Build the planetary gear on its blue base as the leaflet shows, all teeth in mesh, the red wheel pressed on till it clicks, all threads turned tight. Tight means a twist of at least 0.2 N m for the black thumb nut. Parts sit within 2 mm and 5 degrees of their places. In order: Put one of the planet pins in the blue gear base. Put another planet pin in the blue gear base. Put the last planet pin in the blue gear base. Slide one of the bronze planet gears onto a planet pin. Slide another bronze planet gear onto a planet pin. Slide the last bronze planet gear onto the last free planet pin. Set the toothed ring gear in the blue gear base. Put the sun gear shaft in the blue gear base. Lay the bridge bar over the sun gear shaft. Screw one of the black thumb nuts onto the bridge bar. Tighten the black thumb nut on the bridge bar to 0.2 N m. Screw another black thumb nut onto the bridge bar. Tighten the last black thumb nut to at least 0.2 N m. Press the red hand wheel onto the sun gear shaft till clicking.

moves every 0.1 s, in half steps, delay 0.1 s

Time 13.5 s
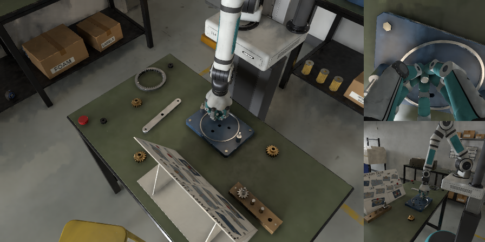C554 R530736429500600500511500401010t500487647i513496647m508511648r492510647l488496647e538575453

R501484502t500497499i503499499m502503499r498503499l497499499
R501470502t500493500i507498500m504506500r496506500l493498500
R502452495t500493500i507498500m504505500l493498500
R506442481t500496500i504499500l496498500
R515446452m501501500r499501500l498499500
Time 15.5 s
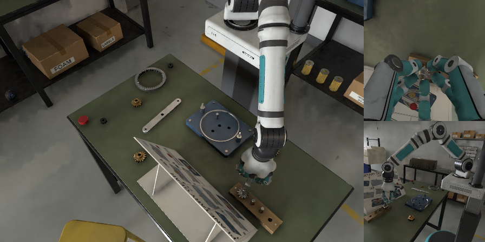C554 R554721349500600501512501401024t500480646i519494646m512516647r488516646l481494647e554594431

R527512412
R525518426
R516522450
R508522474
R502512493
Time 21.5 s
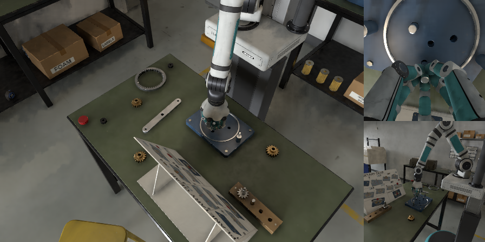C554 R525730412500600501509501400006t500489646i512497646m506509646r495509647l491497647e538575453

R499500503
R498506501
R498508501497500499500
R498508501
R499508503
R501508504
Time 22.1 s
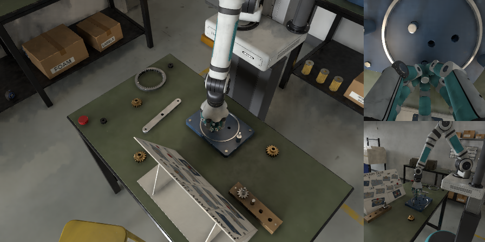C554 R524732412500600500509500400006t500489646i512497646m506509646r495509647l491497647e537576451

R501508504
R501510502
R499510503
R499508503
R501506502
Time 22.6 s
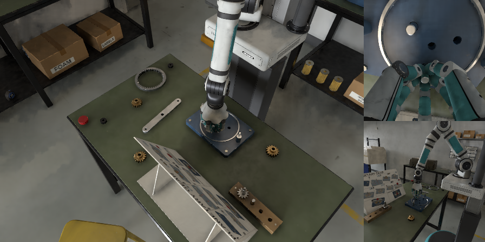C554 R524735412500600500509500400006t500489646i512497646m506509646r495509647l491497647e537578449

R501506502
R499504503m488481486r507483489
R499502503
hold
hold
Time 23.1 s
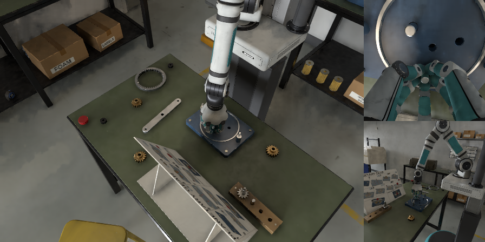C554 R524737412500600500509500400006t500489646i512497646m506509646r494509647l490498647e536579448

Rt500511494i484505490m492486491r505488493l517507489
R501498502t500503498i495502497m497496497r502496498l505502497
Rt500499500i501500500m500501500r500501500l499500500
hold
R501498504t500499500m501500500r500500499
R501494504i500500499m501500499r499500499l500500499
R499482503t500497499i503499499m502502499r498502499l497499499
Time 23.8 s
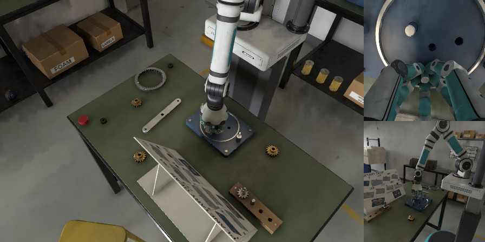C554 R524737412500600500509500400010t500486647i514496647m507511647r494511647l488497647e536579448

R501466502t500493499i507497499m504506499r495506499l492497499
R503448497t500494500m504506500
R507436485i503498501m503503501
R518434456l498499501
R528440429502498499500
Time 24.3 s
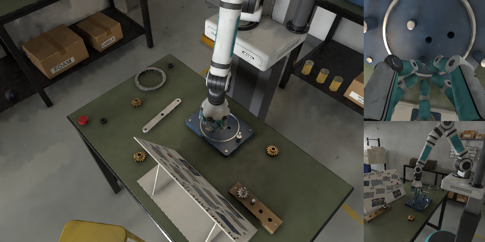C554 R525726410500600499509499400023t500480646i520494646m511516646r489516646l481495646e539573455

R536456409
R538474402
R540486401
R540490401
R542494401
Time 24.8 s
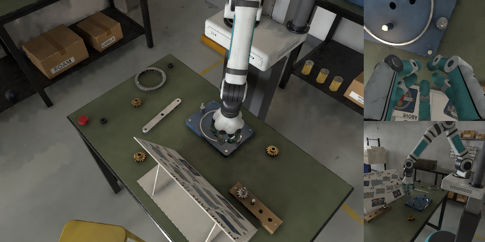C554 R534716386500600501510501401024t500480646i519494647m512516647r489517646l481494647e546575450

R541498399498498501500
R541500399
R539504400
R540508401
R539514404
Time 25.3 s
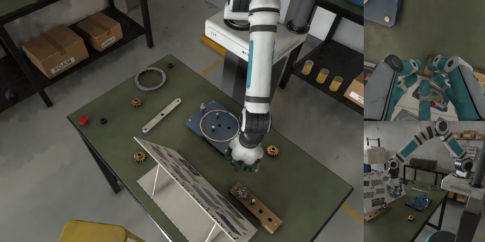C554 R545717358500600501511501401024t500480646i519494647m512516647r489517646l481494647e551588436

R536526414
R530534428497498499500
R518536456
R508530480
R503516497
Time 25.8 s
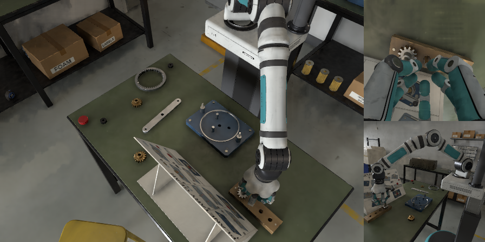C554 R554724337500600501512501401024t500480646i519494647m512516647r489517646l481494647e554607423

hold
hold
hold
R499508503
R498520501
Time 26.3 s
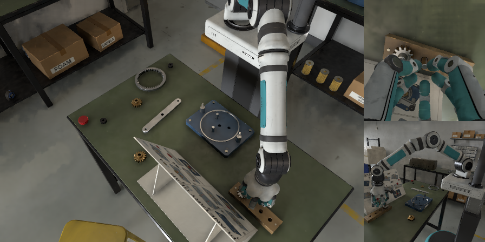C554 R554727336500600500512500401024t500480646i519494647m512516647r489517646l481494647e554609422

R500528500
R501530502
R501528504
R499522503t500501500i498501500m498498500r500499500l503500500
R499512503t500505500i495502500m496495500r502496500l506501500
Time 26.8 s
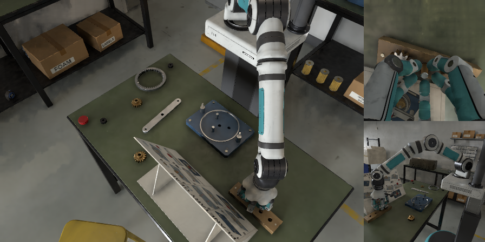C554 R554734335500600500512500401024t500480646i519494647m512516647r489517646l481494647e554614420

R499506503
Rt500505500i494502499m496495499r503496500l506502499
R501498504t500505500i494502499m496495499r503496500l506502499
Rt500505500m497495500r503496500l506502500
Rt500505500i499500500m500499500r503496500l501500500
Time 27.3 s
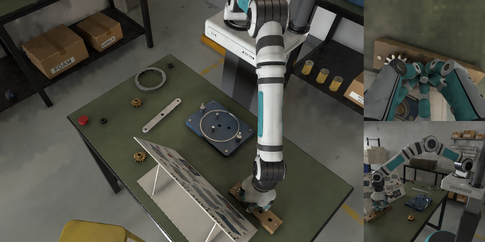C554 R554736335500600500512500401012t500486647i513496647m507510647r491512647l488496647e554615420

Rt500500499r503496500l500500499
Rt500499499i500500499
Rt500507496i491503495m493490494r505493494l511504494
Rt500514493i483505490m488484489r509487489l519506489
R499494503t500518490i478507486m485480485r512483485l524508485
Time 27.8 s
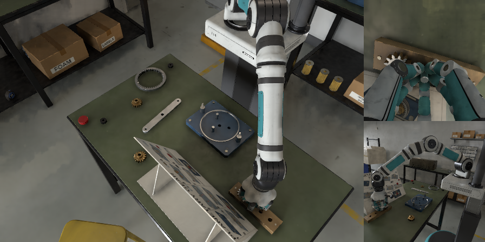C554 R554736335500600500512500401008t500487647i513496647m507510647r493509647l489496647e554615420

R499482503
R501468504498500501500l522506485
R501450508t500515491
R499438515
R493430541
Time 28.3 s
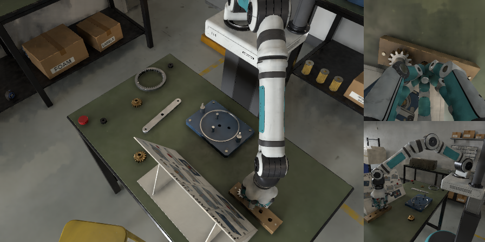C554 R554730336500600499512499401006t500489646i511497646m506509647r494509646l490497647e555610422

R489432567
R488444587
R485462598
R485478603
R484486605
